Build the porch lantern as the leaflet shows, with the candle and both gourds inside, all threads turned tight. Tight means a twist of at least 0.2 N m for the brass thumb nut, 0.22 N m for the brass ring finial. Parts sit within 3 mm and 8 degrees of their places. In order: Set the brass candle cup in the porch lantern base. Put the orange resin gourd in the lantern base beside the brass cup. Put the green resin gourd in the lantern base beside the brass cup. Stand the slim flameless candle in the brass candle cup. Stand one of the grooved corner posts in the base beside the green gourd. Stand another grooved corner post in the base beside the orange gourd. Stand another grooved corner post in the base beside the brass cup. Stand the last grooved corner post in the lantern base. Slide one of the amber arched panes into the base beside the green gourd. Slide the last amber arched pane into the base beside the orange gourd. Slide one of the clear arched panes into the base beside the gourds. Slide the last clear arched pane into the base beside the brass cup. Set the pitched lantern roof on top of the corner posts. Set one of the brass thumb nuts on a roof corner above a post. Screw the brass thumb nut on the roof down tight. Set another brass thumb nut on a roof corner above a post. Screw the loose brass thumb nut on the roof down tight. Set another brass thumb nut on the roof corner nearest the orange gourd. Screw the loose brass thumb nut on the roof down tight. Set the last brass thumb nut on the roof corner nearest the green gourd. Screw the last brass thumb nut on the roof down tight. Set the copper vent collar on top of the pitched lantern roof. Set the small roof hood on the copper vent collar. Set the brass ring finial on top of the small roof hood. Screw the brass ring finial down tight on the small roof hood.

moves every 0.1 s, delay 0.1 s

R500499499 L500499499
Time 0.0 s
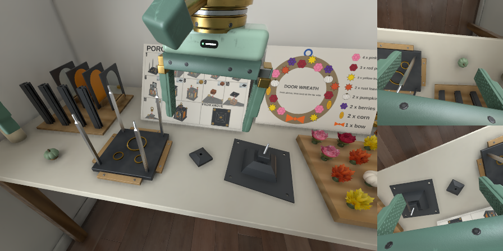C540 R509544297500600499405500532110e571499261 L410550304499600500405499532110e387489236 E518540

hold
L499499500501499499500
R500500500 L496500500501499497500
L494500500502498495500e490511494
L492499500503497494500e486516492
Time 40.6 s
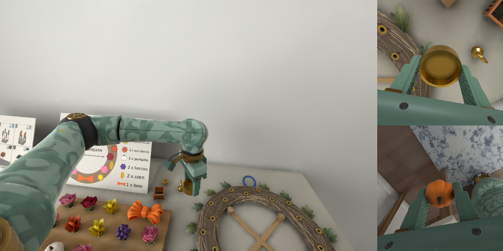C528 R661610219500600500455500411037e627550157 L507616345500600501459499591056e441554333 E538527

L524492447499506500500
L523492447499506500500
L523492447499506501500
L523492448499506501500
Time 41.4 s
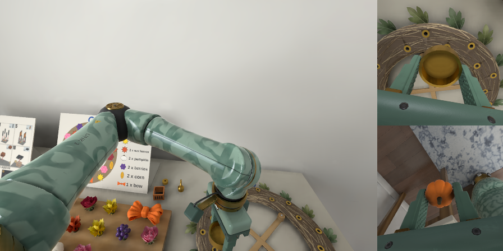C528 R661610219500600500455500411037e627550157 L524609302499600501474499597056e467548335 E538527

L519494458499505500500
L515496469499503500500
L510498480499502500500
L506499491
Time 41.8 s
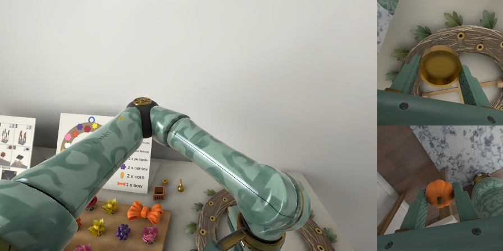C527 R661610219500600500455500411037e627550157 L531606285499600501481499598056e483544331 E538527

hold
L502501500
hold
hold
hold
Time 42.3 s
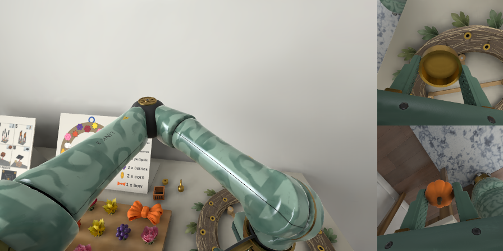C528 R661610219500600500455500411037e627550157 L532605282500600500482500598056e485543330 E538527

R502503501
Re498494495 Le484497504
Re498491496 L503502501e484496503
R503503501e497489497 Le483497502
Re497489496 L502502500
Re497487496 Le482498502
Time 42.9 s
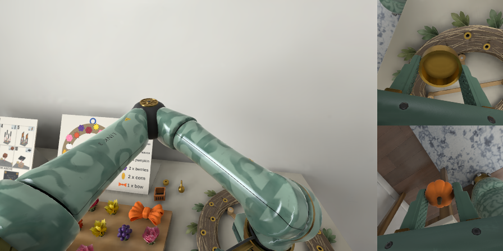C528 R662612220500600500455500411037e628551159 L533608283499600500482500598056e486545330 E538527

Re497487496 Le482497502
Re497485497 Le482496501
Re497484497 Le481496501
Re497482498 Le481495500
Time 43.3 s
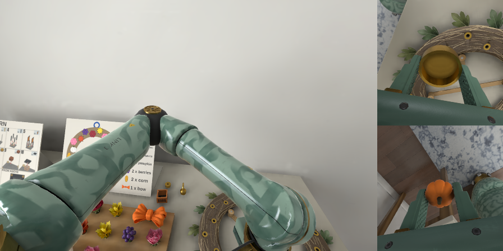C528 R664617221500600500455500411037e629552161 L535613285499600500482500598056e486549331 E538527

Re497482498 Le481495500
Re497482498 Le481495500
R503504501e497483498 L502502500e481495500
Re497483498 L502502500e481494499
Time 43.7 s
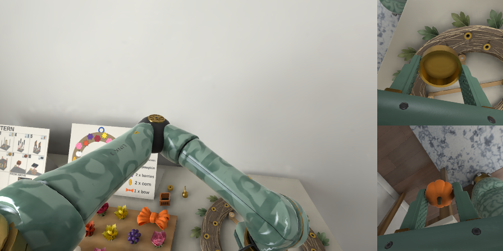C527 R666625224500600500455500411037e630553166 L537621287499600500482500598056e487554331 E538527

R503503501e497482499 Le481493499
Re497482499 Le481493499
Re497483499 Le481493499
R504503501e497482499 Le481493499
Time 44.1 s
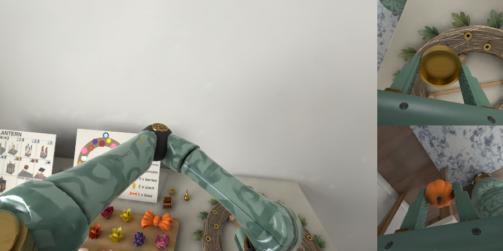C527 R668634226500600500455500411037e632557172 L539629290499600500482500598056e488560331 E538527

Re497482500 Le481493499
R504503501e497482499 Le481493499
Re497483499 Le481492499
R505503501e497483500 Le482492499
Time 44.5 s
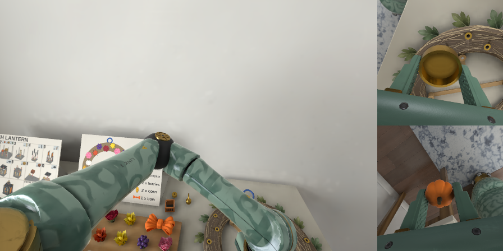C527 R670644229500600500455500411037e633562177 L541639292499600500482500598056e489567331 E538527

Re497483500 Le482492499
R505503501e497483500 Le482492499
R505502502500500499500e497483500 L502501500e482491499
Re497482500 Le482490498
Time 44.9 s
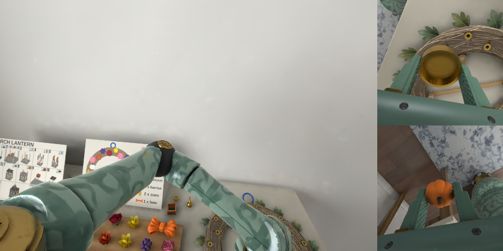C527 R672652231500600500455500411037e633566183 L543647294499600500482500598056e490573329 E538527

R505503501e496482502 Le482490498
R506503501e496482503 Le482490498
Re496484502 Le483490499
R507504502e498485500 L502501501e483491500
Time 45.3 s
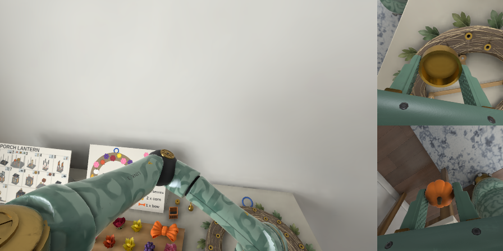C527 R673661233501600500455500411037e631573190 L544657296499600500482500598056e490578327 E538527

Re499486499 Le484492502
Re500486497 Le484493503
R508503503e501486496 Le484494503
Re502486494 L502501500
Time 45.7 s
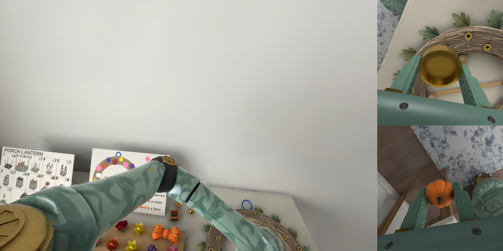C527 R674668233501600500455501411037e629578195 L545663297499600500482500598056e491582326 E538527

hold
R508503503499500499500e504486491 Le485495506
hold
R509503503
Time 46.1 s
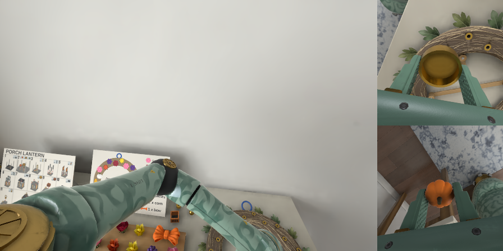C528 R674670234501600500455500411037e628580197 L545666297499600500482500598056e491583325 E538527

hold
hold
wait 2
L502501501
B499502501
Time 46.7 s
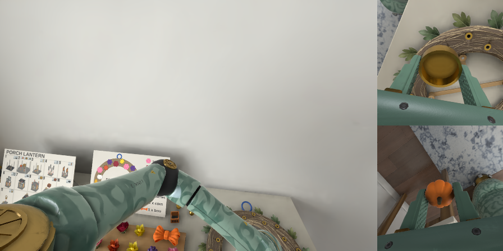C527 R675670234502600500455501411037e628580198 L546666297499600500482500598056e491584325 E538527

B499505502
B498508502
B497511503
B496514504
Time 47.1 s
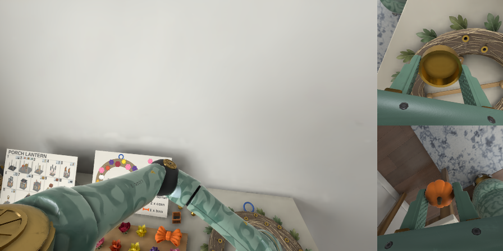C528 R675670234502600500455501411037e629580197 L545666297499600500482500598056e492584325 E538527

B496516505
B495519506
B494521506
R507504503 B493523507
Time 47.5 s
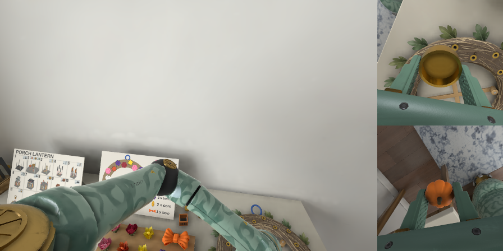C527 R675670234502600500455501411037e628580198 L545666297499600500482500598056e491584325 E538527

B493526508
B493527508
R490493502500499500500 B492531509
R488492502 B490534511
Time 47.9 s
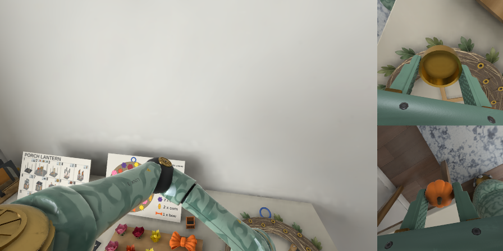C527 R669672235501600499455500411037e622577195 L539666298498600500482500598056e481583327 E538527

R493497500500500501500 B489537511
R499501498 B489538511
B489540512
B489542513
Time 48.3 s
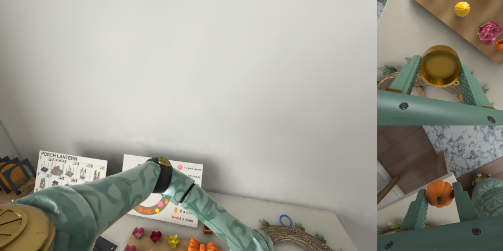C527 R668671235500600499455500411037e625576193 L539666298499600500482500598056e482583327 E538527

B488544513
B487546514
B487547514
B486548514
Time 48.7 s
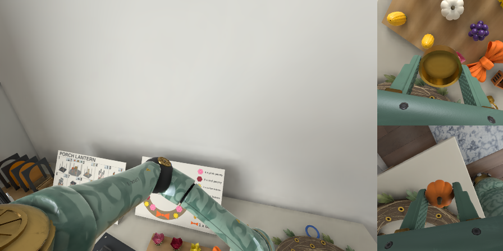C527 R668671235500600499455500411037e626576192 L539666298499600500482500598056e484583327 E538527

B486550515
B486551516
B485553516
B485553516
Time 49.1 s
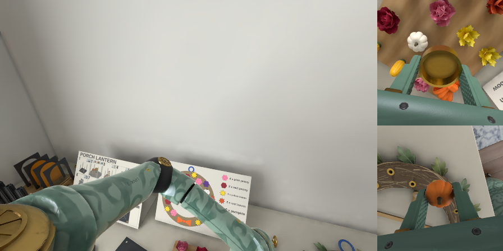C527 R669671235500600499455500411037e626576192 L539666298499600500482500598056e484583327 E538527

B485554516
B484555517
B484556517
B484557517
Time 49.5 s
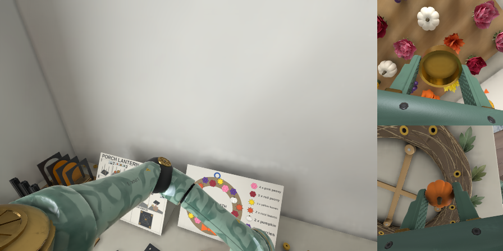C527 R668671235500600499455500411037e626576192 L539666298499600500482500598056e484583327 E538527

B484556517
B484557517
B484556517
B484557517
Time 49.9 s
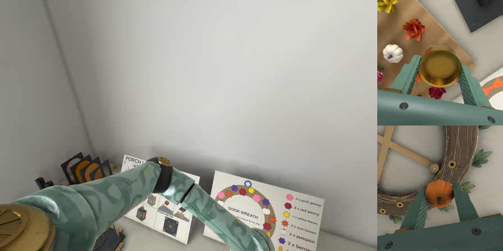C527 R668671235500600499455500411037e626576192 L539666298499600500482500598056e484583327 E538527

R499499500 B483557517
B483557517
B484556517
B485556517
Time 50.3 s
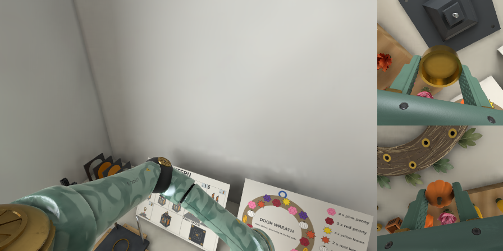C527 R668671235501600499455500411037e626576192 L539666298499600500482500598056e485583327 E538527

B485555517
B485554516
B485553516
B485552516
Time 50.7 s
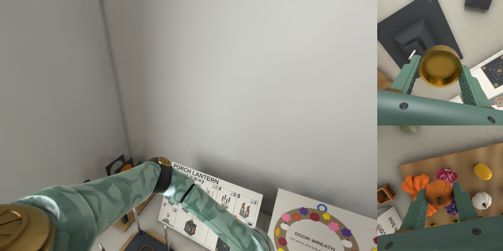C527 R668671235500600499455500411037e626576192 L539666298499600500482500598056e484583327 E538527

B485551516
B485550515
B486548514
B487547514
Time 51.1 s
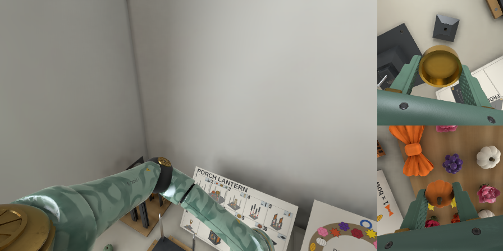C527 R668671235500600499455500411037e626576192 L539666298499600500482500598056e484583327 E538527

B488545514
B488544513
B488542512
B489540512
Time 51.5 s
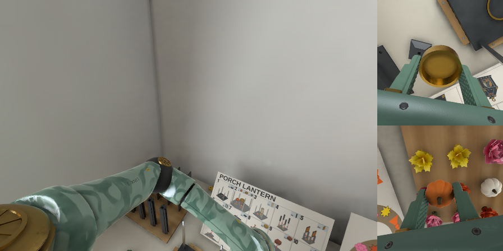C527 R668671235500600499455500411037e626576192 L539666298499600500482500598056e483583327 E538527

B490537512
B490536511
B491533510
B492530509
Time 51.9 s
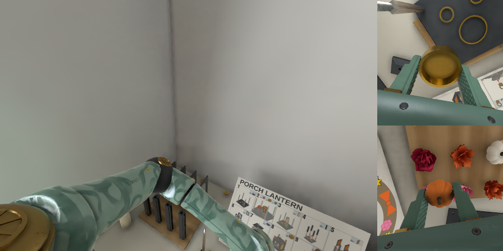C527 R668671235500600499455500411037e625576193 L539666298499600500482500598056e483583327 E538527

B492528508
B492526508
B493523507
B494521506
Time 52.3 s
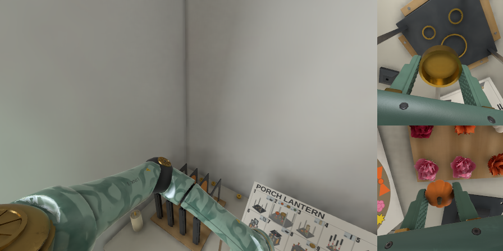C527 R668671235500600499455500411037e625576193 L539666298499600500482500598056e482583327 E538527

B495519506
B496516505
B497513504
B497510503
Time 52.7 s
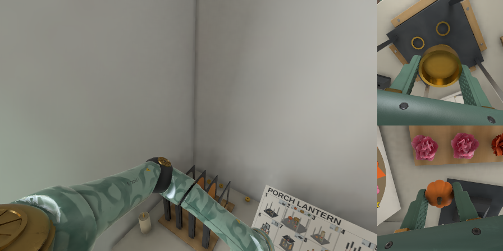C527 R668671235501600499455500411037e624576194 L539666298499600500482500598056e481583328 E538527

B498507502
B499505501
hold
hold
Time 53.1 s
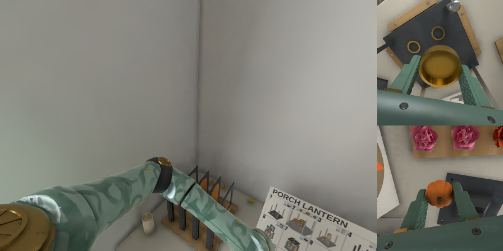C527 R668671235501600499455500411037e624576194 L539666298499600500482500598056e481583328 E538527

hold
hold
E495508
E483532
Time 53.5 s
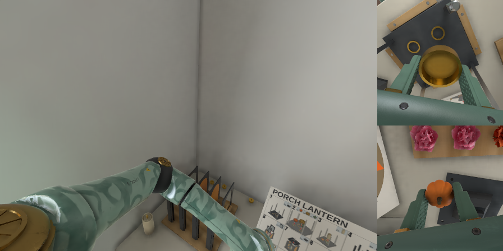C527 R668671235500600499455500411037e623576194 L539666298499600500482500598056e481583328 E538527

E467563
E454590
E451597
E458582
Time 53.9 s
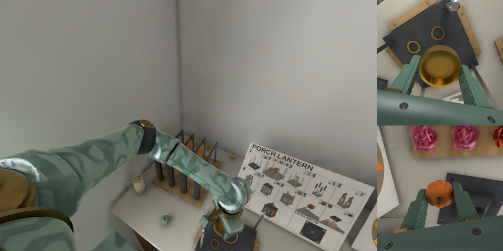C542 R665664258501600500467500406037e626569212 L529659304499600500469500595056e467576325 E530542

E474551
hold
hold
hold
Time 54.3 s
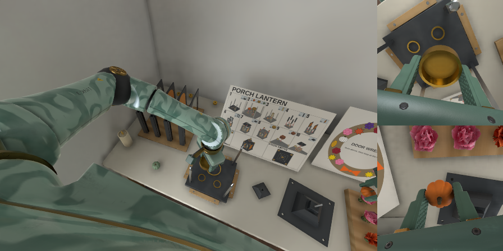C555 R660658279501600500478500402037e627563228 L520654309499600500458500591056e456570323 E524555

hold
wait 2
L502504501500498500500
L504510502500495500500
L508518503500491500500
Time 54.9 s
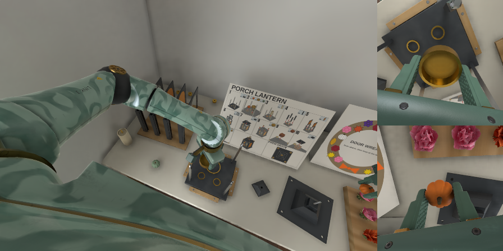C555 R660658280501600500479500402037e627563229 L520654309499600500457500590056e456571323 E524555

L511525504500488499500
L514531506501485499500
L515534506501483499500
L515532506501484499500
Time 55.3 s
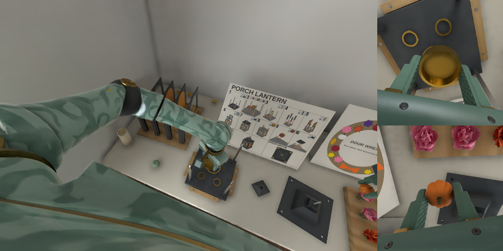C555 R660658280501600500479500402037e627563229 L524664311499600499442500582056e461577319 E524555

L513529505501485499500
L510521504501489499500
L506514502501493500500
L503506501
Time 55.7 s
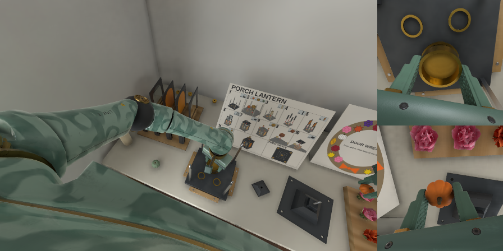C555 R660658280501600500479500402037e627563229 L530677314500600500426500567056e468584312 E524555

L500502500500499500500
L500499500
hold
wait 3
L498498499
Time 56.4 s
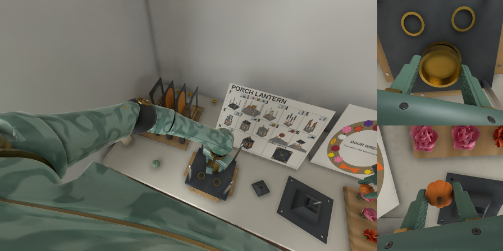C555 R660658280501600500479500402037e627563229 L530678314500600500425500566056e469585310 E524555

hold
hold
hold
L500501501
L500503501
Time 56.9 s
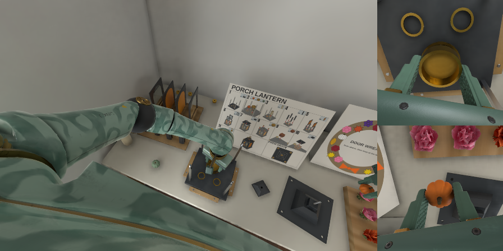C555 R660658280501600500479500402037e627563229 L530678314500600500425500566056e469585311 E524555

L500504501
L500504501500500499500
L500505502
L500505502
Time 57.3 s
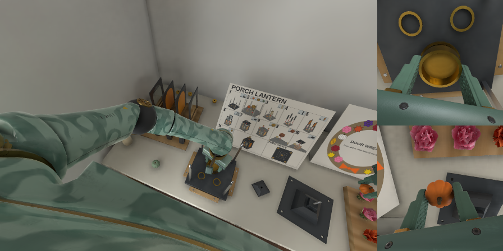C555 R660658280501600500479500402037e627563229 L530680315500600500425500566056e469586310 E524555

L501505502
L501505501
L500505501
L500505501
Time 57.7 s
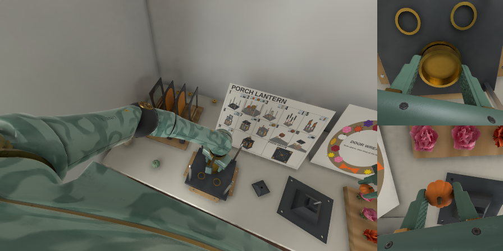C555 R660658280501600500479500402037e627563229 L530682315500600500425500566056e470587308 E524555

L500505501
L500505500
L500505500
L500499500
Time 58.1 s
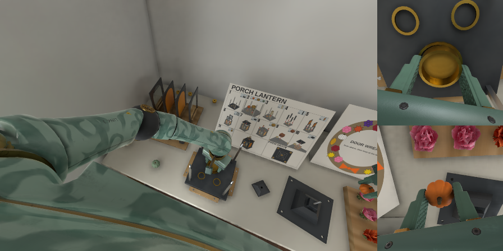C555 R660658280501600500479500402037e627563229 L530684316500600500425500566056e472588307 E524555

hold
hold
L499500500
hold
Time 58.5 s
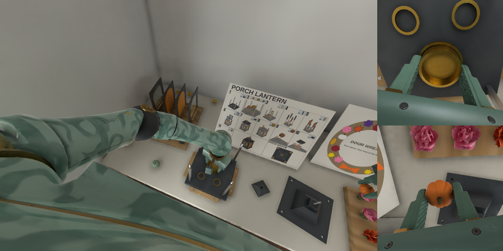C555 R660658280501600500479500402037e627563229 L530684316500600500425500566056e471588307 E524555

hold
R493499501 L499499500500500500512
R484498502500501500500
R470497504500502500500 L500493500
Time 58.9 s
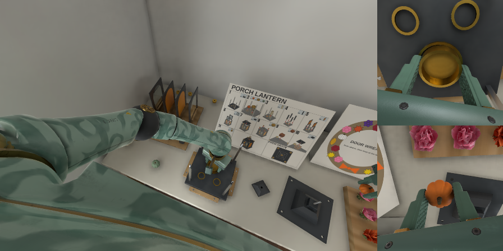C555 R659658280501600500478500402037e627563228 L530684316500600500425500566067e471588307 E524555

R459497506500503500500 L500485500
R450496508500503500500 L499472500
R445496509500503501500 L498461502
R443496509500504501500e500492506 L496453504
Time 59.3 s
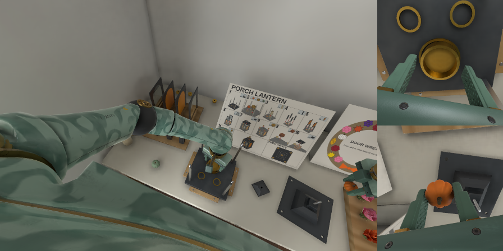C555 R646657282501600500475500403037e629559225 L530680316500600500425500566068e468585311 E524555

R442496509500504501500e498493511 L494448507
R442496508500504501500e496497515 L492446510
R443496508500504501500e495499515 L490446513
R443496509500504500500e492500520 L489447514
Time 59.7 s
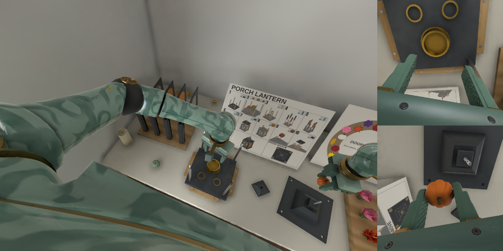C555 R623656286501600500470500405037e629557229 L528660318501600501425500566068e461575320 E524555

R443496509500503500500 L489448514
R443496508500503501500 L489447514
R443496508500504501500 L487448516499501501500
R443496509500504500500 L484453520
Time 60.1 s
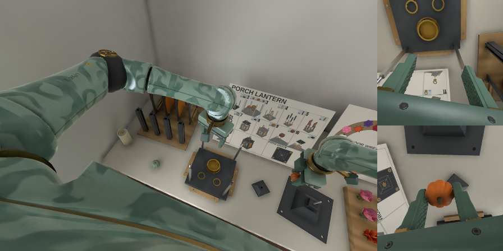C555 R596654290501600500465500406037e625557238 L524635324501600501425500566068e454561327 E524555

R443496508500504500500 L481460524
R444496509500503501500 L480473525
R443496509500503501500 L482485523
R443496508500504500500e469503532 L485495519
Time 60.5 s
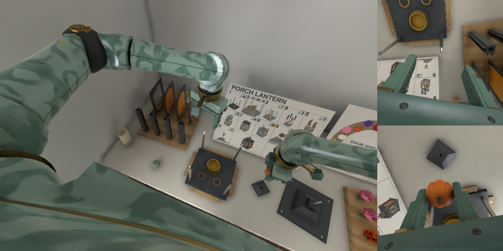C555 R576652293501600500460500408037e616560250 L517620332501600500426501567068e445551330 E524555

R444496508500504500500e467502531 L487498517500501500500
R451497507500503501500 L482501521
R458498506500503501500 L477503528
R470498504 L474505533
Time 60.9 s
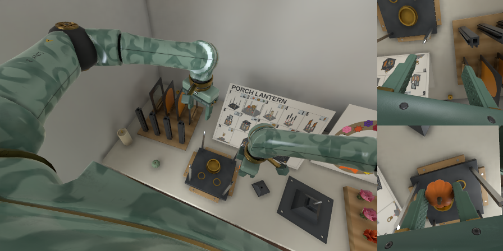C555 R552651297500600500455500411037e603561262 L511617340501600499426501568068e440550329 E524555

R478499503 L474506533501501500500
R478503503500501500500 L478506527
R473508504500502500500 L484504520
R471511504501502500500 L486505517
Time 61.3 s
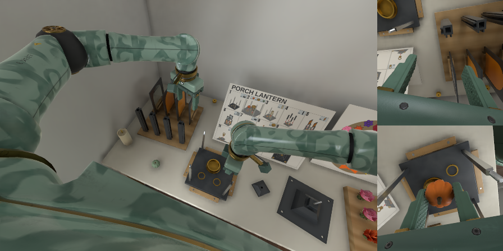C555 R539651299500600499453500412037e595563267 L500620355501600500427501568068e434551328 E524555

R473513504501502500500 L484509519
R479513503 L481519524500501500500
R483513502500501501500 L478528527
R482520503500501501500 L479539525
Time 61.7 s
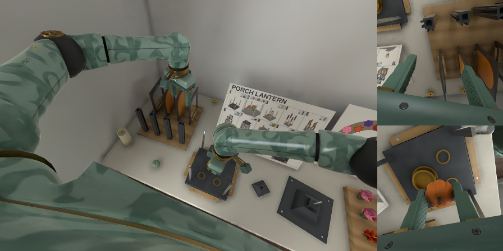C555 R529656301500600500451500413037e585568270 L494623362501600500427501568068e432554328 E524555

R478529503500502500500 L483545521
R478538503 L487551517
R482539502501501500500 L490551512
R488532501 L493550507502501501500
